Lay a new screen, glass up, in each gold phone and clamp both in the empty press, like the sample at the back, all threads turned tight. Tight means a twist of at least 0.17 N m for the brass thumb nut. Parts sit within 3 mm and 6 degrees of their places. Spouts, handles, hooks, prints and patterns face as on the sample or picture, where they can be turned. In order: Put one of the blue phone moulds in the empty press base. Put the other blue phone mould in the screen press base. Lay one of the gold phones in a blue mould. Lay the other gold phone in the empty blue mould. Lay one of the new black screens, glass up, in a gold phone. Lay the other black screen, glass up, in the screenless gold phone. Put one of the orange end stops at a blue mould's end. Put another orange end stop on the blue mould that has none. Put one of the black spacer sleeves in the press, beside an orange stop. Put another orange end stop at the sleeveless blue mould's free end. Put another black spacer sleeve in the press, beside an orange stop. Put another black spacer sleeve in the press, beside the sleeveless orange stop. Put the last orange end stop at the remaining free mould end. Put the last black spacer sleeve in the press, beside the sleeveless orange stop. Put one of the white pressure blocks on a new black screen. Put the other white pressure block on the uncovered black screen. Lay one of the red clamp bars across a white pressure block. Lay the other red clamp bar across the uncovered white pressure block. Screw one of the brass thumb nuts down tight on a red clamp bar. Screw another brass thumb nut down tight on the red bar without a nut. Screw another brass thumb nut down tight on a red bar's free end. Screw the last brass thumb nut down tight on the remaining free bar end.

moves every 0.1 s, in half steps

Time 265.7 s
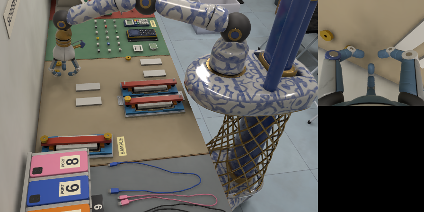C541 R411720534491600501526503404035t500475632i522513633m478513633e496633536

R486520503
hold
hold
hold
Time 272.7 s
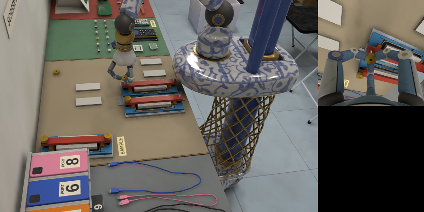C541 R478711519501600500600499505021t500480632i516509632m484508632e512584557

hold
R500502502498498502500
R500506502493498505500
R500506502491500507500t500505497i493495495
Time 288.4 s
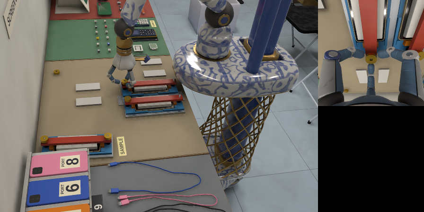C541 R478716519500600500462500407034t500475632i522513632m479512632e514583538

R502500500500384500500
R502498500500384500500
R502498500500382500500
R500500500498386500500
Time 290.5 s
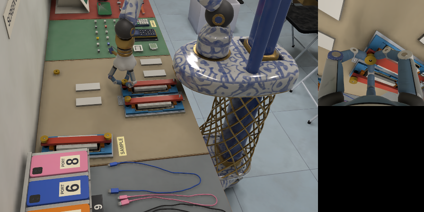C541 R478717519500600500599500510021t500480632i516508632m485509632e508587556

R498498500500618500500t500506497i490496494m509494494
R498498500500616498500t500506496
R498498500500616498500
R498498500500616500500
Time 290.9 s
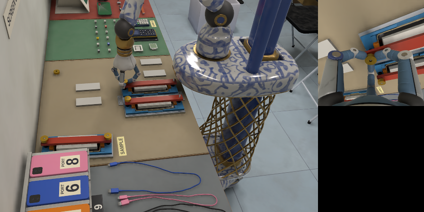C541 R478717519501600499570499429020t500481631i516508632m485509632e511585548

R498498500500618500500i490496494
R498498500500618500500t500505497
R498498502500616498500
R498498502500616498500
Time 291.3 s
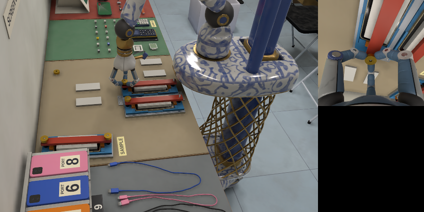C541 R478717519500600499499499400020t500481631i516508632m485509632e513584540

R498498502500618498500
R500498502500616500500e514498459
R500498502500616500500
R500498502500616498500
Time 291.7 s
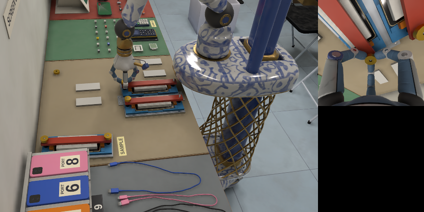C541 R478717519500600499415500447020t500481631i516508632m485509632e516583532

R500498504500616498500i489497494
R502498502500616500500
R502498502500618500500
R502498502500616498500
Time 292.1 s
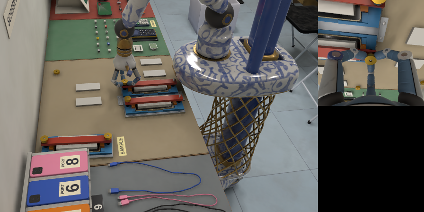C541 R478717519500600499403500523020t500481631i516508632m485509632e519584524

R502498502500616498500
R502498502500616500500
R504498500500616500500
R504498500500618498500
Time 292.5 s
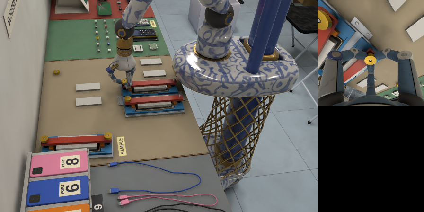C541 R478717519500600499467501595020t500480631i516509632m485509632e521586516

R502498500500616498500
R502498500500616500500
R502498498502616500500
R502498498502616498500t500504497i492498495m508496495
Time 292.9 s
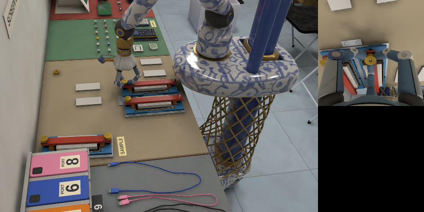C541 R478717520500600500554500584020t500480631i515508632m485508632e524589508

R502498498500616500500t500501499i497499498m503499498e519524456
R500498498500608500500t500499500i501500500m499500500
R500498498500564500500t500499500m499500500
R500498500500510500500t500498500i501501500m498500500
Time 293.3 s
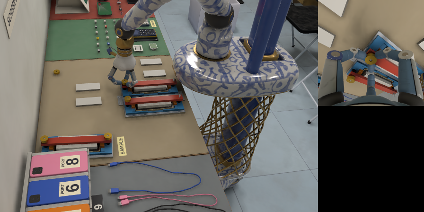C541 R478717519500600499595500530023t500479632i517509633m484510633e527593500

R502498502500452500500t500497500i501501500m498501500
R502498500500408500500t500495500i504503499m495503499
R500498500500388500500m495503500
R500496502500384502500t500499501i503502500
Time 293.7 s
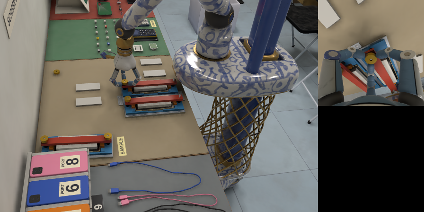C541 R478716519501600499566500575032t500475632i520511632m480511632e526590506

R500498502500384502500t500500501
R500498502500382500500
R498498502500384500500i500501500
R500500500500384500500
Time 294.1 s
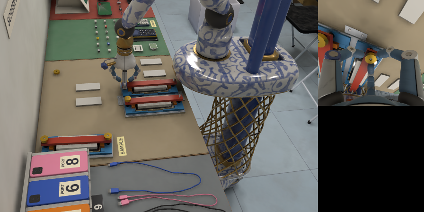C541 R478716520501600500482500598034t500475633i522512632m478512632e523586515

R500500500500382502500
R500500502500384500500
R498498502500384500500
R498498500500382500500
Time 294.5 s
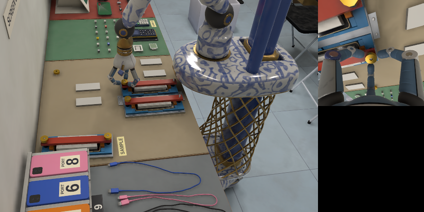C541 R478716520500600500412500547034t500475633i522513632m478512632e520584523

R500500500500384500500
R500500500500386500500
R500498500498384500500
R500498498498384500500
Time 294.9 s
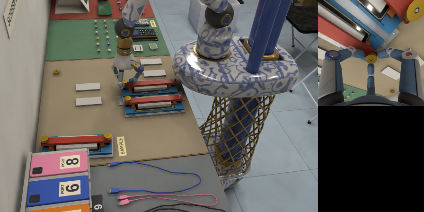C541 R478716519500600500404500471034t500475633i522513632m478512632e517583531

R500500498500386500500
R500500500500384500500
R500500500500384500500
R500500500500384502500e491502525
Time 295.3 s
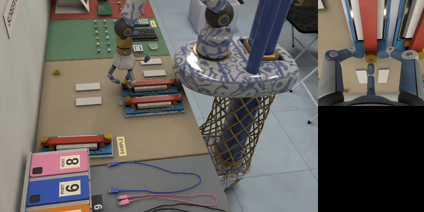C541 R478716519501600500473500404034t500475633i522513632m478512632e514583539

R500500498500384502500
R502500498500384500500
R500500500500384500500
R500500500500384500500
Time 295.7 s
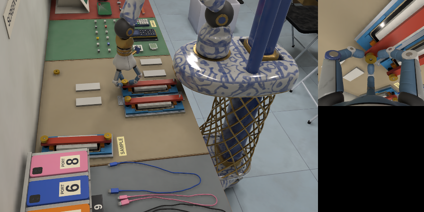C541 R478716519501600500549499413034t500475633i522513632m478512632e512584546

R502500500500384500500
R502500502500384502500
R502500500500384502500
R502502500500384500500t500503500i498499500m502499500
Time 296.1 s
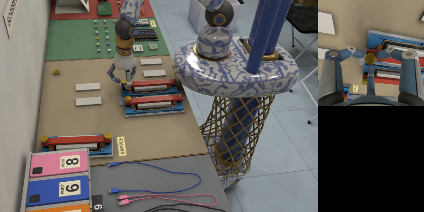C541 R478716519500600500600500495034t500475633i522513632m478512632e509586554

R500502502500384500500t500505500i496498500m504498500
R500502502500390500500t500505500
R502502500500434500500t500504500i496497500m504498500
R500500500500478500500t500503500i496497500m504498500
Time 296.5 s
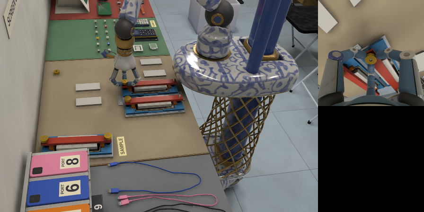C541 R478717519500600500578500563026t500480633i518511632m482511632e507590562

Rt500498500i496497500m504498500
Ri501500500m504498500
R500500500500510500500t500502498i497498497m503498497
R500500500500550500500t500507497i492496495m507496495
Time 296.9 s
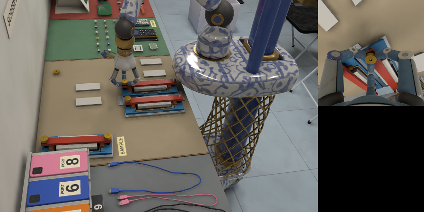C541 R478716519501600500578500562024t500479632i517509633m484509633e507590562

R500500500500594500500t500509495i489494492m510494492
R500500498500614500500t500507497i491495495m509495494
R500500498500618500500t500507496i491494494m510494493
R498498500500618500500m509495494
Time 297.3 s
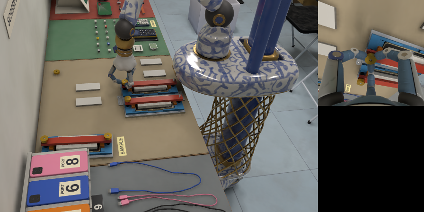C541 R478717519500600500599500487020t500481632i515509631m485509632e509587554

R498498500500616500500i490495494
R498498500500616500500
R500498502500614498500e514490459
R500498502500618498500
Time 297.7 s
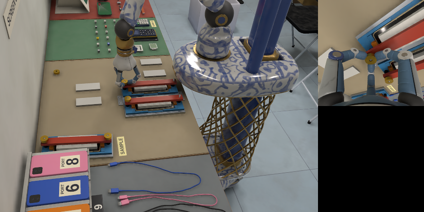C541 R478717519501600500552499415020t500481631i515509632m485509632e512584545

R500498500500616500500
R500498502500616500500
R500498502500616500500
R500498502500618500500
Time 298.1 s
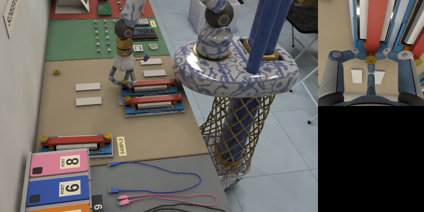C541 R478717519500600500467500406020t500481631i515509632m485509632e514583537

R500498502500618500500
R500498502500616500500
R500498502500616500500
R502498502498616498500
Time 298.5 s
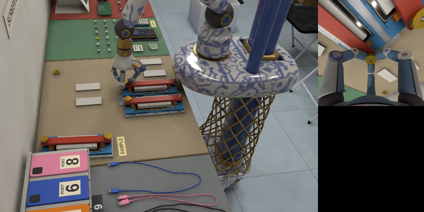C541 R478717519500600500405500468020t500481632i515509632m485509632e517583530

R502498502498616498500
R502498502500614500500
R502498500502616500500
R502498500500618498500
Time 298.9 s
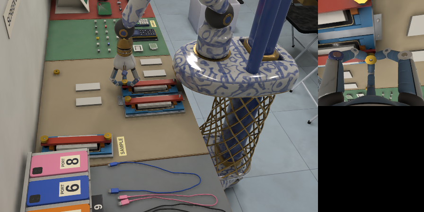C541 R478717520500600500415500553020t500481632i516509632m485509632e519584522

R502498500500618500500
R502498500500616500500
R502498500500616500500
R500498500500616498500
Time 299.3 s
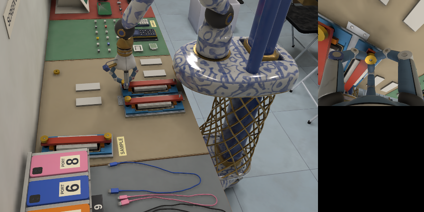C541 R478717520500600499490501599020t500481632i515509632m485509632e522586514

R500498500500616498500e517518453
R500498500502618500500
R500498498502618500500t500505497i492496495m507496496
R500498500500614498500t500502499i497498499m503499499
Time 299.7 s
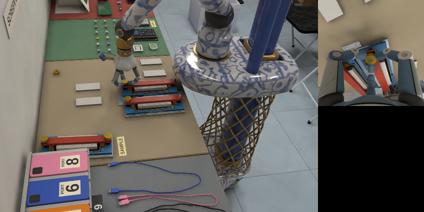C541 R478717519500600500571500570020t500481632i515509632m485509632e526591504

R500498500500606498500t500499500i501500500m499500500
R500498500500564500500t500499500
R500500500500510500500t500498499i502501499m499501499
R500498500500452500500t500498499m498501499
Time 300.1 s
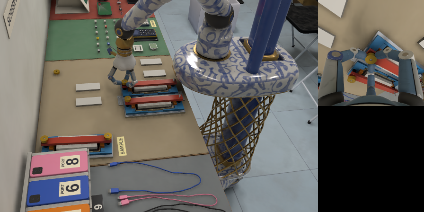C541 R478717519501600499596500530024t500479632i517510632m483510632e527593500

R500498500500410502500t500495500i504503500m496502500
R502496502500390502500t500496501i505503500m496502500
R502496502500382500500
R500498502500382500500i502501500
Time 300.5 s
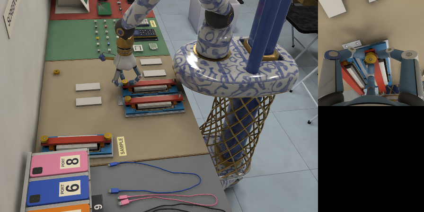C541 R478716519501600500547500588033t500475632i522513632m479512632e525588508

R498500502500382502500
R500498500500384502500
R500498500500386500500
R500500500500384500500
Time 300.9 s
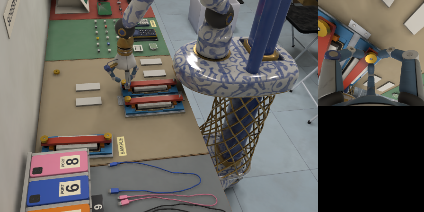C541 R478716519500600500461500592034t500475632i522513632m479512632e522585517

R500500502500384500500
R498498502500384500500
R498500500500384500500
R498500500500384500500
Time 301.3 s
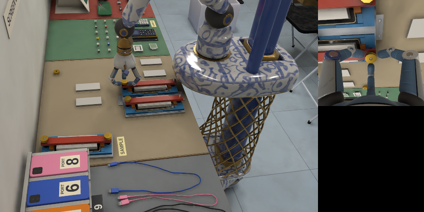C541 R478716520500600500404500527034t500475632i522513632m479512632e519584525

R500498500500382500500
R500498500500384500500e491496529
R500500498500384500500
R500500498500386500500
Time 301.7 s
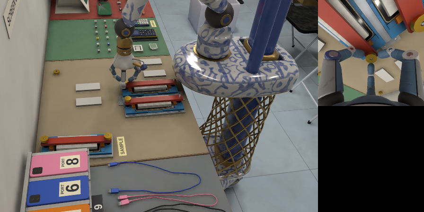C541 R478716519500600500419500441034t500475632i522513632m479512632e517583532

R500500500500384500500
R500500500500384500500
R500500500500384500500
R500500500500384500500
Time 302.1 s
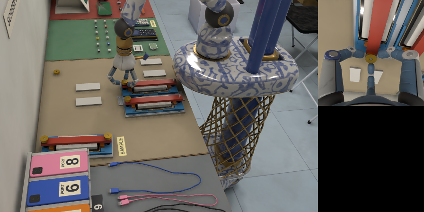C541 R478716519500600500496500400034t500475632i522513632m479512632e514583540

R502500500500384500500
R502498500500384500500
R502498500500384500500
R502500500500382500500
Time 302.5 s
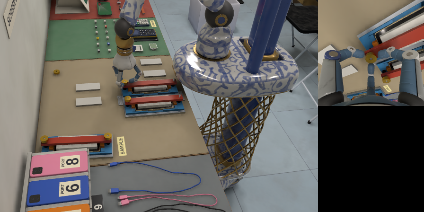C541 R478716519500600500575500434034t500475632i522513632m479512632e511584548

R502502500500384500500
R500502500500386500500
R500502500500384500500t500504500i498499500m502499500e489512533
R500502500498384500500t500506500i496498500m504498500
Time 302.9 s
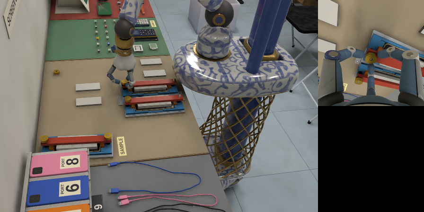C541 R478716519501600500598499517034t500475633i522513632m479512632e509587556

R502502500498392500500i496498501
R500500502500432502500t500504500i496498500m504498500
Rt500500501i496497500m504498500
R502500500500498500500t500498500i496497500m504498501
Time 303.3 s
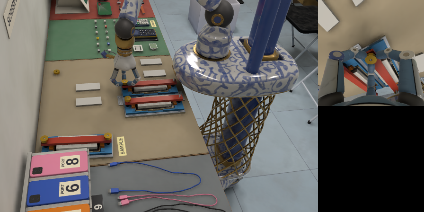C541 R478716519500600500577500564024t500480633i518510632m483510632e507589561

Rt500499499i500499500m499500500
Rt500503498i496498498m503498498
R500500498500508500500t500507496i493497495m507496495
R500500498500550500500t500509495i490495493m510494493
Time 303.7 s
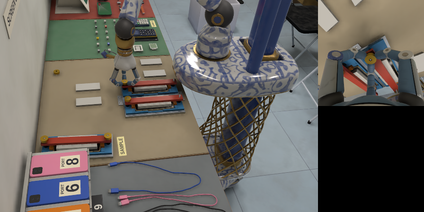C541 R478717519500600500578500562022t500480632i517509632m485509632e507589561

R500500498500594500500
R500498498500614500500t500507497m508494494
R500498500500616500500
R500498500500618500500
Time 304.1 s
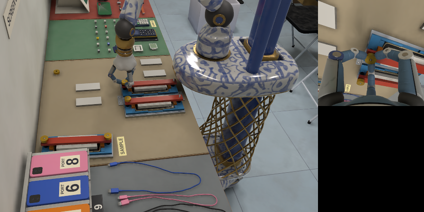C541 R478717519500600500599500488020t500481632i516509631m486509631e509586553

R498498500500616498500
R498498500500616498500
R498498500500616500500
R498498500500616500500
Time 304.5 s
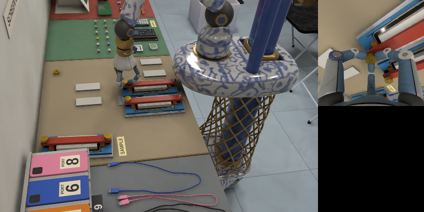C541 R478717519500600500552500415020t500481632i516509631m486509631e512584545

R498498500500616500500
R498498502500616500500
R500498502500618500500
R500498502500618498500m507493494e512498461
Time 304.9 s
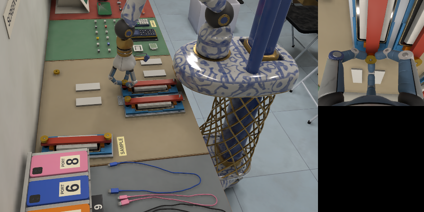C541 R478717519500600500466500406020t500481632i516509632m486510631e514583537

R500498502498616498500
R500498502500616500500
R500498502500616500500
R500498502500616500500
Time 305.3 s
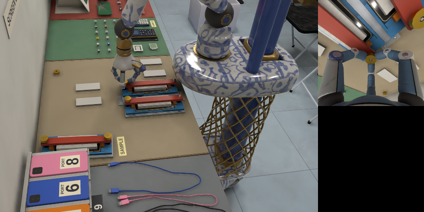C541 R478717519500600500409500458020t500481632i516509632m486509631e517583529

R502498502500616500500
R502498502500616500500
R502498502500616498500
R502498502500616498500
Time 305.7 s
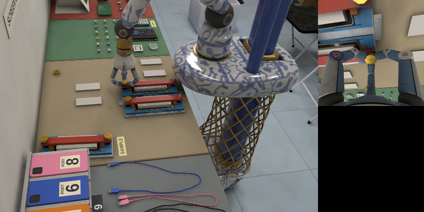C541 R478717519501600500416501554020t500481632i516509632m486509631e519584522

R502498500500616500500
R502498500500616500500
R502498500500616500500
R502498500502616500500m506492495e519516454
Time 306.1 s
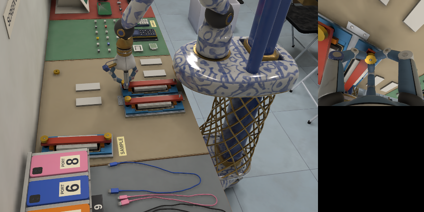C541 R478717520501600499489501599020t500481632i516509632m486509631e522586514

R502498500502618500500
R502498498500618500500
R500498498500616498500t500505497i493496496m505494496
R500498498500616498500t500502499i497499499m502498499
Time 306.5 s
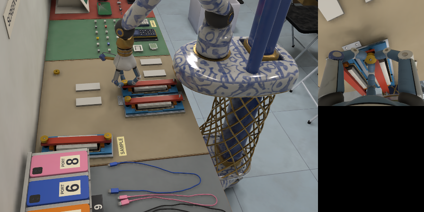C541 R478717519501600499571500571020t500481632i517508632m486510632e526591505

R500498500500610500500t500499500i500501500m499499500
R500500500500564500500t500499500i500502500m497498500
R500500500502514500500t500498499i500503499m497499499
R500498502502460500500t500498499i501503499m498501499
